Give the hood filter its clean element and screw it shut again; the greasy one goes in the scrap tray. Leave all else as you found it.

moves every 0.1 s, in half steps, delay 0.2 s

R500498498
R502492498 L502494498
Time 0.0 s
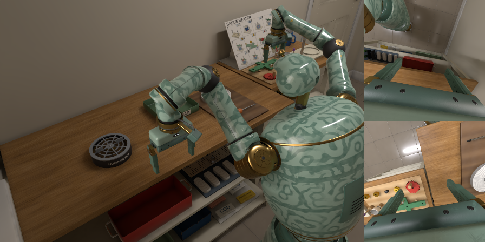C536 R613656589500600500418500442110e668630552 L492642395500600499418500443110e518610458

R504480497e501482494 L503484495e497490496
R503466495502500502500e500466490 L505470493e498480492
R503452493e497456486 L505458493502500502500e504470489
R504448497e491452483 L503450495e508464488
R502454500e491452485 L500454500e508464490
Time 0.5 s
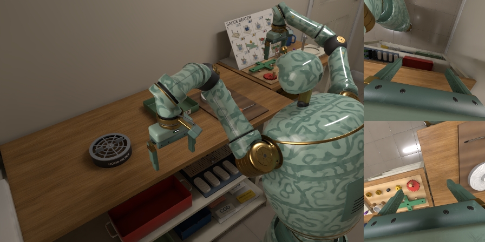C536 R613649588499600500418500442110e668624549 L493636394500600500418500443110e519606457

R502458500e491454485 L500458500e509466492
R500460500e491458487 L500462500e509468494
R500458498e491458487 L500458500e509466494
R500460498e491456487 L500458500e509464494
R502456500e489452486 L502454498e511462492
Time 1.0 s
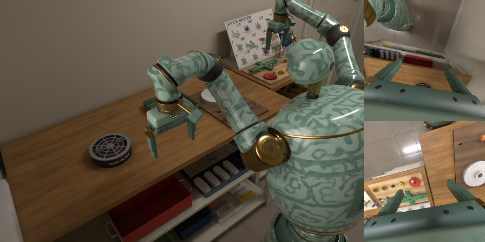C536 R613637588499600500418500442110e665611545 L492624394500600500418500443110e521596454

R502460500e489456486 L500460500e509466494
R500464500e489460488 L498464502e507470497
R498466502e487460488 L498464502e507468495
R498468502500500500500e486462489 L500466500e507470497
R500478502e490470492 L500476500500500500500e502478500
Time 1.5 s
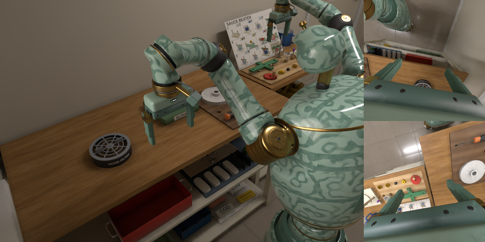C536 R613627588500600500418500442110e662599542 L492613395500600500418500443110e524587453

R498492502500500498500e495484497 L498488502e498492502
Le498498502
R500500500 L500500500
hold
L502498498500500500500
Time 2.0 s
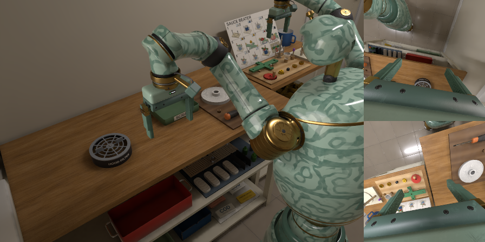C536 R613625589501600500418500442110e660595541 L492610395500600500418500443110e524585453

hold
L502498498
L503498493498500498500
L506500487
L509500482498502498500e487506494
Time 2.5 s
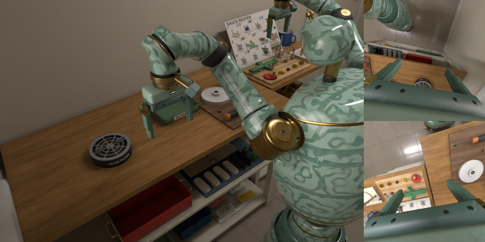C536 R613624589500600500418500442110e661595541 L492610395500600499418500443110e524584453

L512500477496504499500e480510492
L513500473495504497500e478512492
L518500466493502495500e475512489
L523500461493504495500e471516487
L529500460493506495500e467520486
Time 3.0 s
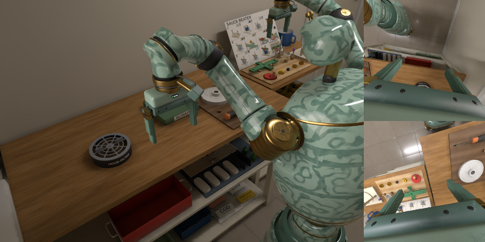C536 R613624589500600500418500442110e661595541 L495610389502600496416500445110e520586451

L533498459491506494500e464522483
L537496458488506492500e462526481
L543494457488506490500e461528479
L547490458487506488500e456534474
L552488463487506486500e455536470
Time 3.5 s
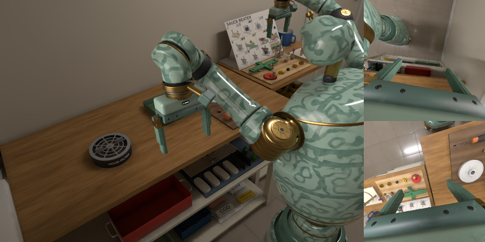C536 R613624589500600500418500442110e661595541 L503610378508599487414500450110e511592447

L557484468487508484500e454538462
L564482471484510483500e453544460
L565478479484510483500e457542456
L566476491484508481500e458544451
L567474501483508477500e458550443
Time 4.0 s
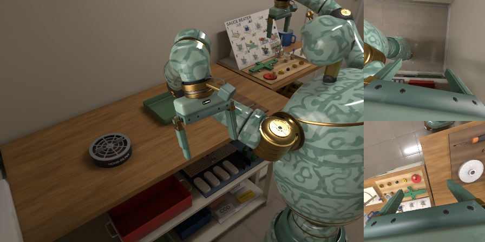C536 R613624589500600500418500442110e661595541 L518606369519594473410506456110e499601438

L567472509485510474500e462550442
L565472522484510471500e469544435
L564470534484508469500e469550427
L559468552479506465500e474548421
L550466568475500464500e482542428
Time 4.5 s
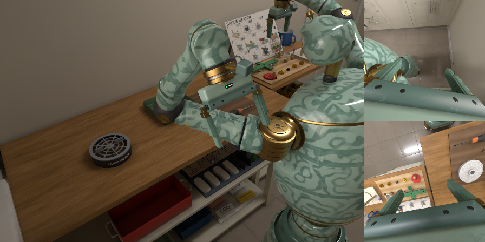C536 R613624589500600500418500442110e661595541 L536599372536582456409520462110e489614423

L540462578467490466500e489534445
L532456590456480474500e495518466
L526450603444472486500e498506492
L524446611431466499500e501498518
L529444625418462510500e505490536
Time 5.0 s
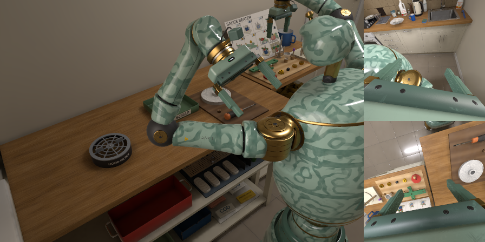C536 R613624589500600500418500442110e661595541 L547589394560551438421529446110e484623408

L534448640408462520500e506486544
L540456651399464526500e509482547
L546466660394466529500e512482549
L551474667387468526500
L557474676381472519500
